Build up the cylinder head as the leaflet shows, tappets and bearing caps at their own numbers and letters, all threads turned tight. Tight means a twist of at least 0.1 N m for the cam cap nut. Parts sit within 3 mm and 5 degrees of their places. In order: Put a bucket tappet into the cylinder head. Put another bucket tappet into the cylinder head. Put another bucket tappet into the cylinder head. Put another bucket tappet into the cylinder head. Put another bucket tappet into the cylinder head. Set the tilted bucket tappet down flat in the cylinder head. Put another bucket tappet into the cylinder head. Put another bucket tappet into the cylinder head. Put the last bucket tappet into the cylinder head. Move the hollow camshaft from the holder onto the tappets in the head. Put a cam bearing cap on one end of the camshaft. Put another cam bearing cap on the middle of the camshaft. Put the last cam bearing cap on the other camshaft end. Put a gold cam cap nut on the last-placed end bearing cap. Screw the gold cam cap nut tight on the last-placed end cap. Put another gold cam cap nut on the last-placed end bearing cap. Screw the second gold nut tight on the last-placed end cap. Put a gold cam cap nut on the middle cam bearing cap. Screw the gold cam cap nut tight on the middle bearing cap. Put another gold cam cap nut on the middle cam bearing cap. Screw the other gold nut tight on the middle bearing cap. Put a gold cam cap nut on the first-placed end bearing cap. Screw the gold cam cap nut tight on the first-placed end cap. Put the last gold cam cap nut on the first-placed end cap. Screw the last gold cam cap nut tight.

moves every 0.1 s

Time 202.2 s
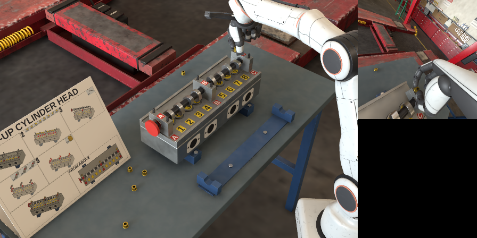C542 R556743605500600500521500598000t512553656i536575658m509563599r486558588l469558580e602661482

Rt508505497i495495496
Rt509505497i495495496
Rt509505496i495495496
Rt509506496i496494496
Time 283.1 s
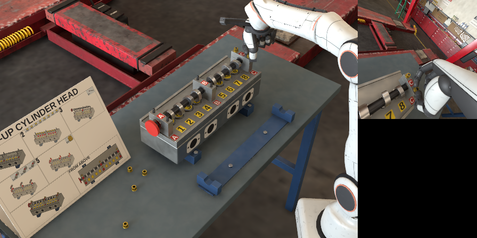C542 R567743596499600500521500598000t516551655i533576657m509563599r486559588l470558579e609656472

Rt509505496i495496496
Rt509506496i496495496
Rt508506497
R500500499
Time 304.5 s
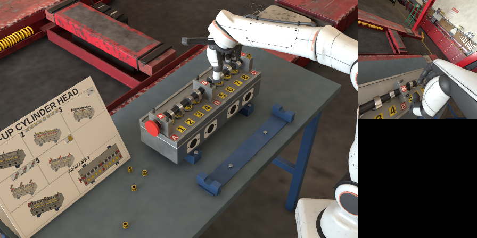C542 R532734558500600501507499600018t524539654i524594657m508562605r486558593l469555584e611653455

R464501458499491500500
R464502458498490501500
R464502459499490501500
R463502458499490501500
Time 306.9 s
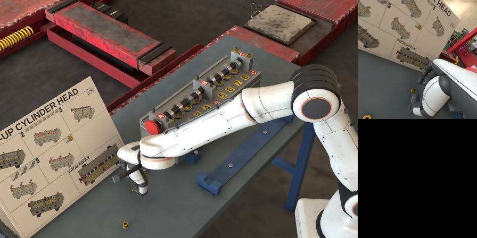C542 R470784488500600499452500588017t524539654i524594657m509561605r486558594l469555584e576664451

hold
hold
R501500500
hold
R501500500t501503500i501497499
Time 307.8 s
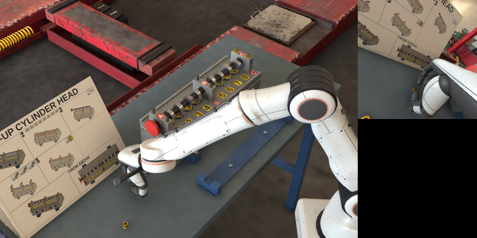C542 R470788489500600500453500588010t525544654i525589657m509561605r486558594l469555584e575665451

R501508500i501495500
R501506500t499503500i500495500
Rt500503500i500495500
Rt500504500i500495500
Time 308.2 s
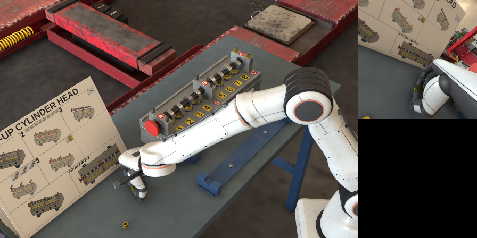C542 R470791489500600500453500588005t524547654i525584657m509561605r486558594l470555584e573666451

Rt500504500i500495500
Rt500499500i500499500
Rt500501498i500498498m500500499r500500499l501500499
Rt501504497i501495497m500500495r500500496l501501496
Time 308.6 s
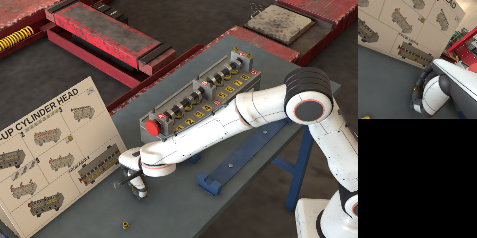C542 R470790489500600500453500588003t524548654i526581657m509561605r486557593l470555584e573666451

Rt501505497
Rt500504499m500500495r500500496l501501496
Rt500502501i500498500m500500496r500500496l501501497
Rt500502500m500500496r500500496l500501497
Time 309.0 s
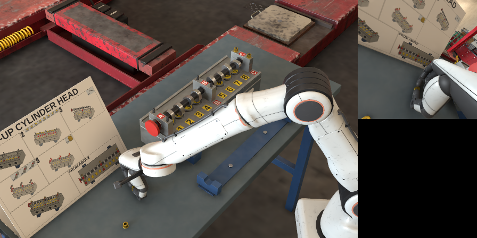C542 R470791489500600500453500588001t525549654i526580656m509562598r486558588l470557579e573666451

Rm500501496r499501496l500501497
hold
R501500501
R501500502
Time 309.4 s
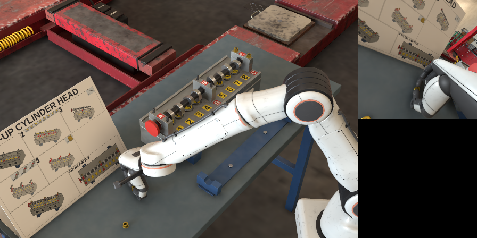C542 R470790489500600500453500588002t525548654i526580657m509563594r486558584l470558576e573666451

hold
hold
hold
R501486500m500500501r500501500
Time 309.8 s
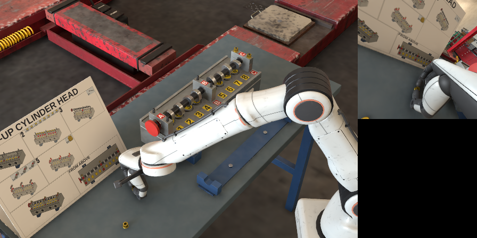C542 R470790489500600500453500588002t525548654i526580657m509563594r486558584l470558576e573666452

R501472500t500503499i501497498m500500499r500501499
R500457500i501498498
R501451500i500497498r500501499
R501445501t500504499m500500499r500501498l500501499
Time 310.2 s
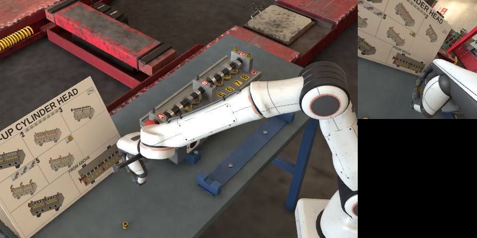C542 R470772489499600500453500588002t525549654i526580656m509563593r486559584l470558576e581661451

R502445503500501500500i500496498m500501498r500501497l500501498
R505448508500502500500t500505498m500501497l500501498
R509452512500503499500i501495498m500501497r499501498l500501498
R513458518500504499500r499502498
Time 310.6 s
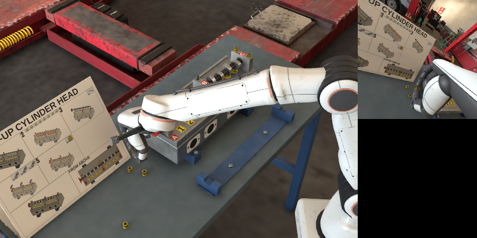C542 R473750493499600500456500590002t524549654i526580656m509564590r486560581l469560573e589657450

R516464523500506500500t501506498i501494497
R520471530500508500500
R523477535500509500500
R526485539500510499500
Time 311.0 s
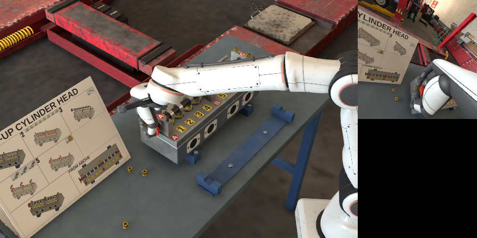C542 R482739506499600499467500594002t525549654i526580656m509564590r485561580l469560573e596655452

R529490542501511499500
R531494545501512499500
R532497547501512500500
R531498546501512500500
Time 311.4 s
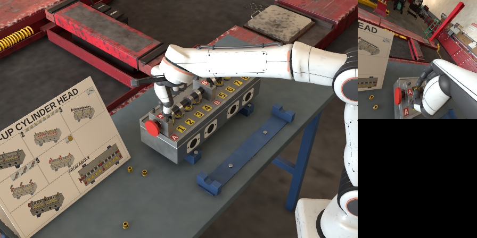C542 R495737525499600500484500599002t525549654i526580656m509564590r485561580l469560573e599655454

R531498546501512499500
R531497546501512499500
R532498547501513499500
R532498546501513499500
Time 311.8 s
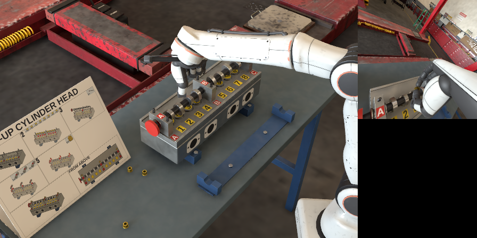C542 R508736545499600500502500600002t525549654i526580656m509564590r485561580l469560573e600655458

R531500545501512499500
R528501542501511500500
R525503537501510500500
R518505527501507499500
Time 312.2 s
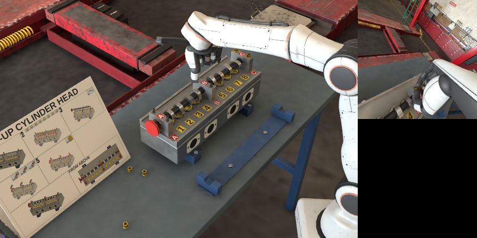C542 R520737562499600499518501598002t525549654i526580656m509564590r485561580l469560573e599656464

R512507517501505499500
R506505508
R503502502
hold
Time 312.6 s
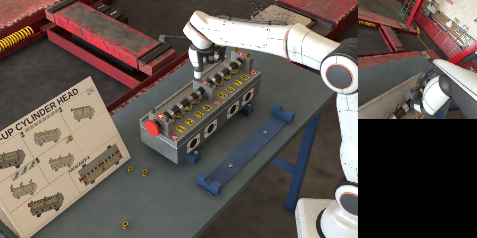C542 R522739566500600500521501598002t525549654i526580656m509564590r485561580l469560573e598657466

hold
hold
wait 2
R500499499
hold
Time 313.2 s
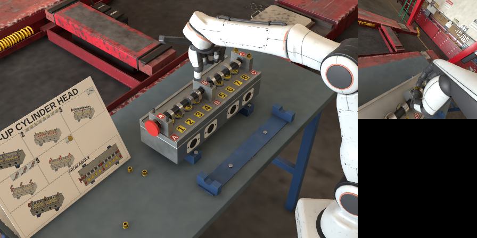C542 R522739565500600500521500598002t525549654i526580656m509564590r485561580l469560573e598657466

hold
R501499499
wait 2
R499501500
R498503501
R499503500
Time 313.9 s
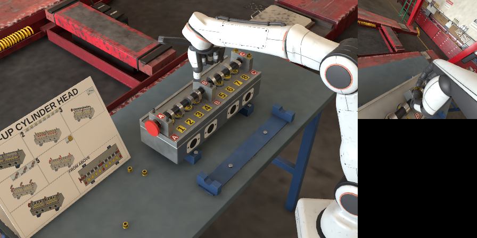C542 R521739566500600500521500598002t525549654i526580656m509564590r485561580l469560573e597657466

R500502500
R501502499
R501503499
R501504499
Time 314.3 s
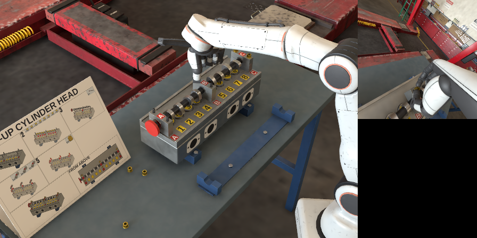C542 R521741566500600500521500598002t525549654i526580656m509564590r485561580l469560573e597657466

R501504500
R501505500
R501504499
R501503499
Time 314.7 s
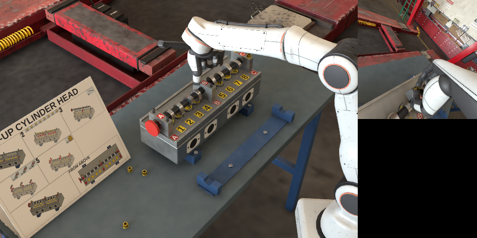C542 R521743566500600500521500598002t525549654i526580656m509564590r485561580l469560573e597658467

hold
hold
Rt500503499i500498499m500500502r500499501l500500501
Rt500496500i500504500m500500503r500499503l500499502
Rt498495500i501505500m500500504r500499503l501499503
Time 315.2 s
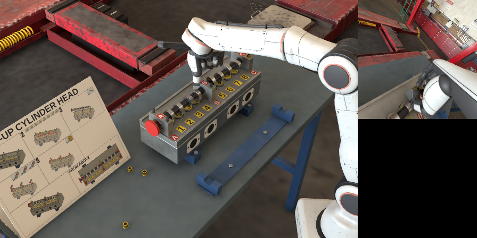C542 R521743566500600500521500598003t525548654i526581656m509564591r485560581l468559574e597658467

Rt494497500i506503500m500500504r500500503l501499503
Rt490502500i510498500r500500503
Rt489505500i511495500m500499502l501500502
Rt492506500i506494500m500499502r500500502
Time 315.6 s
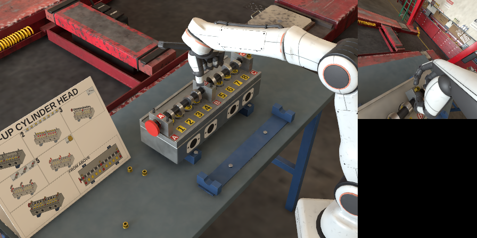C542 R521744566500600500521500598002t513549654i538580656m509563596r486560585l469558577e596658467

Rt499507499i501494499m500500502l500500502
Rt504508499i496493498
Rt507508498i495492497m500500501r500499501
Rt507506499i496495498m500500501
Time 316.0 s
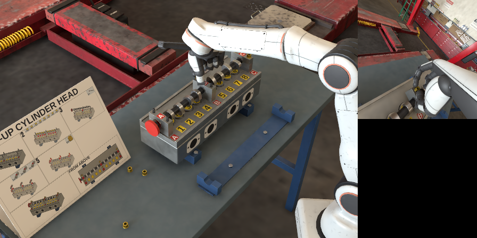C542 R521743566500600500521500598000t513553655i536575656m509563598r486559587l468558579e597658467

Rr500500501
Rt507505497i496496497m500500501
Rt508504497i496496497l501500501
Rt508504497i495496497
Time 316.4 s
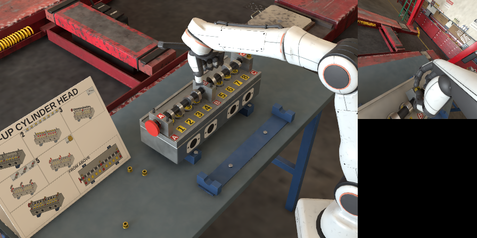C542 R521743566500600500521500598000t517551655i533577656m509563599r486560588l469558580e597658467

Rt508505497i495496497
Rt508506497i495496497
Rt507507497
Rt506507497r500500501
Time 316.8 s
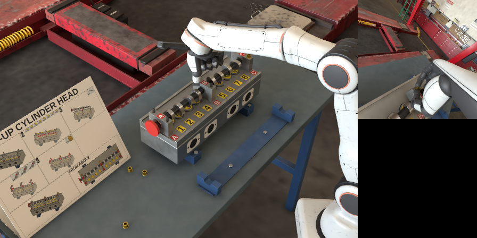C542 R521744566500600500521500598000t525550655i526579657m509563599r486560588l469558580e596658467

Rt502498500i499502500m500500501
Rt501495500i499505500
Rt499494500i499505500
Rt495497500i502503500
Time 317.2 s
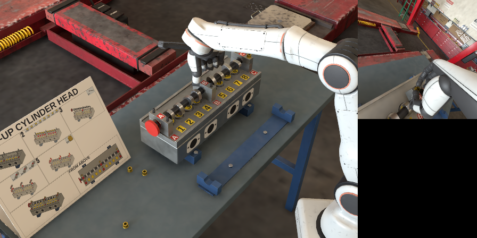C542 R521743566500600500521500598007t526545655i526584657m509563599r486560589l469558580e596658467

Rt490501500i508500500
Rt487505500i512496500
Rt489506500i510494500
Rt495506499i504494499
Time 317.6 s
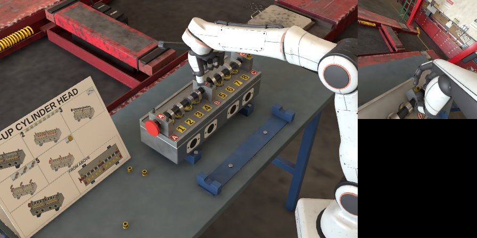C542 R521743566500600500521500598000t511550655i539579657m509563599r486560589l469558580e597658467

Rt502507499i498493498
Rt507508498i495492497
Rt507506499i495494498
hold
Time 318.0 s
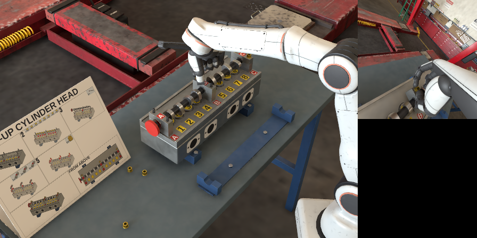C542 R521743566500600500521500598000t514554655i536576657m509563599r486560589l469558580e597658467

Rt507504498
Rt508504497i496496496
Rt508504497i495496496
Rt509505496i495496496
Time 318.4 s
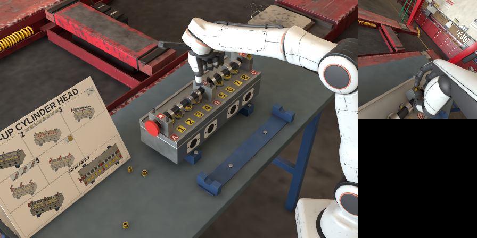C542 R521743566500600500521500598000t518551655i532579657m509563599r486560589l469558580e597658466

Rt508506496i495495496
Rt508507497
Rt506507497
Rt503500500i499500500
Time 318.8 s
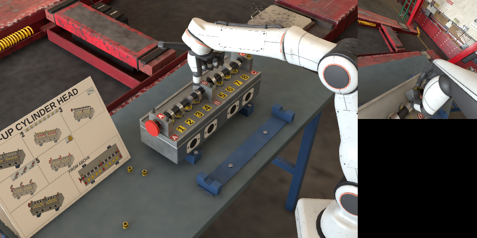C542 R521744566500600500521500598001t525550655i527580656m509563599r486560589l469558580e597658467

Rt501497500i499503500
Rt501495500i499505500
Rt498496499i500504499
Rt493499500i506501500
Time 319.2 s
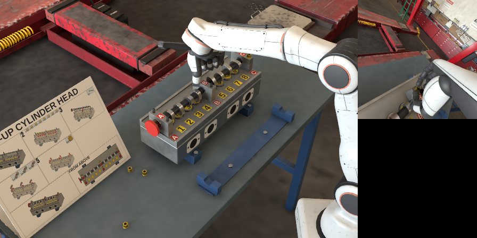C542 R521743566500600500521500598008t525545654i526585656m509563600r486560589l469558580e596658467

Rt488503500i511497500
Rt487506500i511494500
Rt492506500i506494500
Rt499507499i500494499
